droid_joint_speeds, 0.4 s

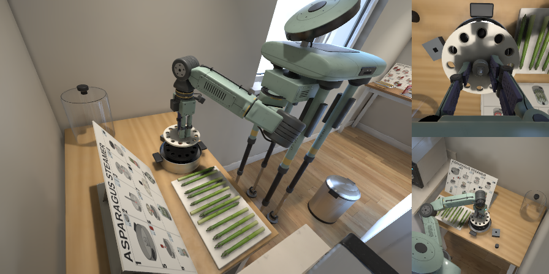R joints -54 107 69 104 -112 -105 -60, 671 -17 996, 0 0 -100, -5 100 0, 36. Torso joints 604. Base. Camera 925 543 1423, -45 -67 -59, -87 47 12

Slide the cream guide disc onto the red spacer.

[0.03, 0.09, -0.09, -0.11, -0.09, -0.09, 0.02, 0.58, 0.001, 0.000, 0.000, 0.000]
